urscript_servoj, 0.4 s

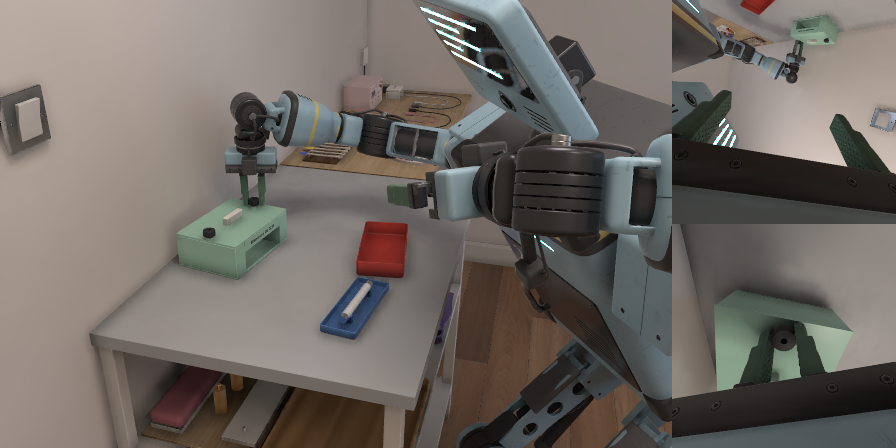R joints 94 72 -43 79 -103 107 109, 494 -586 94, 0 0 -100, -95 31 0, 24. L joints 26 127 24 112 17 60 101, 408 172 406, 0 -94 -34, 100 0 -1, 110. Torso joints 309. Base. Camera 730 785 683, -27 -86 -43, -95 30 0
servoj([1.6459, 1.2572, -0.7560, 1.3723, -1.7964, 1.8600, 1.9084]) # right
rq_move(198) # right
servoj([0.4561, 2.2186, 0.4224, 1.9522, 0.2964, 1.0417, 1.7554]) # left
rq_move(0) # left
set_torso([0.309])
set_base([0.000, 0.000, 0.0000])

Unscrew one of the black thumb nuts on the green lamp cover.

servoj([1.6614, 1.2625, -0.7791, 1.3705, -1.7844, 1.8518, 1.0120]) # right
rq_move(255) # right
